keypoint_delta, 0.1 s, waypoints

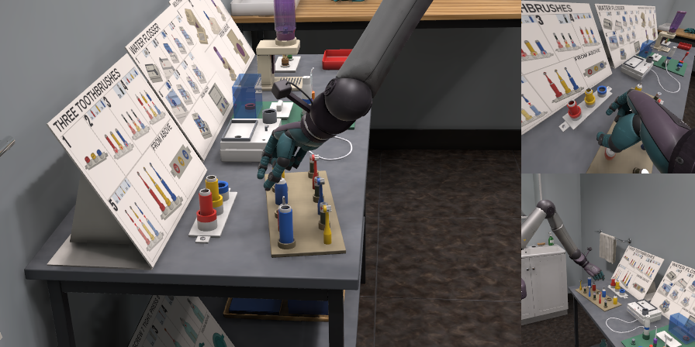R -21 616 1400, -50 85 -14, -24 2 97, 23, tips 15 20 124, 15 74 126, 6 44 74, -10 40 66, -22 40 59. Base. Camera 718, -2 40 92, 100 5 0

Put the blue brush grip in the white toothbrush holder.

R544495430503501500501499500t500499500i500500500m500500499r500500500l500500500 B500500500
